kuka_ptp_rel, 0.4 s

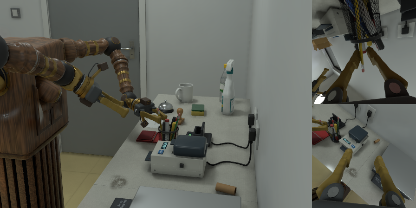R joints 128 44 57 143 42 53 93, 432 -89 276, 71 38 -59, 48 -88 0, 60. L joints 94 64 42 117 -72 39 -27, 499 219 132, 80 -58 -14, 58 81 -6, 16. Torso joints 505. Camera 776 -1144 655, -20 93 -32, 98 21 -1

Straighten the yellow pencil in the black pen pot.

R: PTP_REL {A1 -0.18, A2 -0.02, A3 -0.03, A4 0.03, A5 -0.25, A6 0.08, A7 0.11}
L: PTP_REL {A1 10.06, A2 5.72, A3 -0.61, A4 7.33, A5 8.87, A6 -7.41, A7 -6.96}
SET_torso({t1 0.9})
